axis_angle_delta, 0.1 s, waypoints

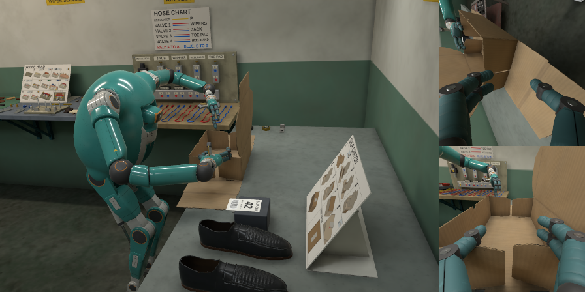R 492 -128 120, -3 100 -8, 100 4 9, 82, tips 0 -50 145, 12 49 147, -12 48 146. L 382 304 112, 31 -74 -60, -23 56 -80, 59, tips 0 39 146, 12 -37 147, -12 -37 147. Base. Camera 867 -1546 735, -23 90 -37, 97 23 -6

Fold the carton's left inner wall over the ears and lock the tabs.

right position: -0.2 -0.1 -0.5; rotation: -0.15 -0.98 -0.12 0.7; gripper: 8.3; thumb: 0.0 -0.1 0.0; index: 0.0 0.0 0.0; middle: 0.0 0.0 0.0
left position: -1.7 0.5 -1.3; rotation: -0.61 -0.27 0.74 3.7; gripper: 5.9; thumb: 0.0 0.0 0.0; index: 0.0 0.0 0.0; middle: 0.0 0.1 0.0
base: 0.0 0.0 0.0
